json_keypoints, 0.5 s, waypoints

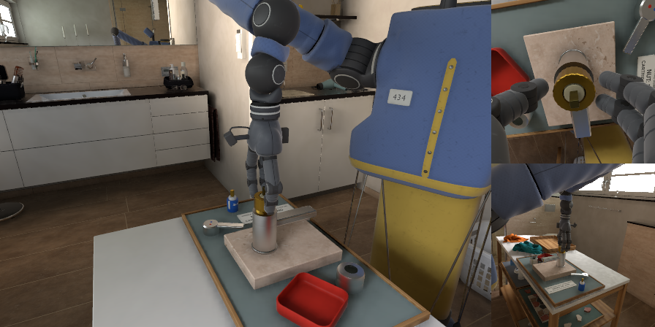R 606 -153 917, -1 0 -100, -55 -84 1, 58, tips 0 -41 177, 15 39 178, -15 39 178. Camera 1078 259 1231, -66 -66 -35, -70 71 -1
{"arm": {"points": [607.6, -152.7, 1036.9, 627.6, -120.4, 916.6, 585.0, -185.3, 917.1], "thumb": [0.0, -40.8, 176.5], "index": [15.2, 39.3, 177.6], "middle": [-15.2, 39.5, 177.8]}}

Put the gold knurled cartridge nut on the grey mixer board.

{"arm": {"points": [607.4, -154.0, 1036.7, 645.5, -153.1, 916.5, 568.0, -156.2, 917.0], "thumb": [0.0, -40.8, 176.6], "index": [15.2, 39.4, 177.3], "middle": [-15.2, 39.4, 177.6]}}
